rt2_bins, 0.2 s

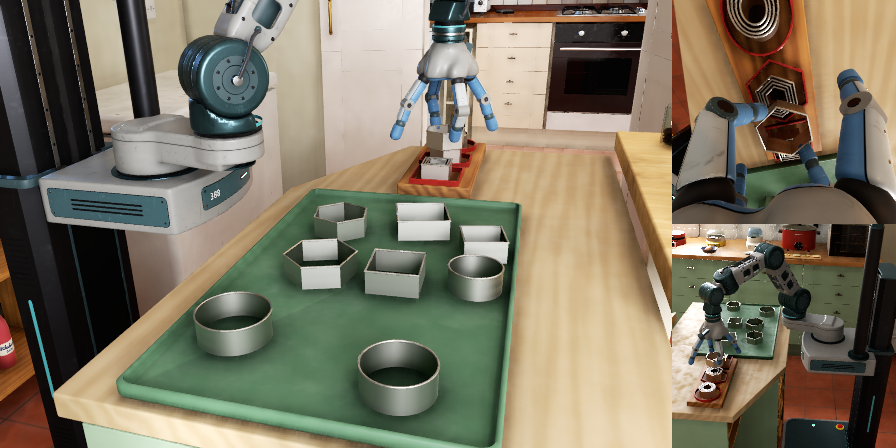R 519 270 101, 0 -1 -100, 52 -85 1, 64, tips 0 -42 157, 97 0 156, 0 42 157, -98 0 156. Base. Camera 673 -891 383, -29 88 -38, 95 30 -3

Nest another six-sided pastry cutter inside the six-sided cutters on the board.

0 127 146 126 127 129 126 176 128 128 128 128 128 128 128 128 128 128 128 128 128 128 128
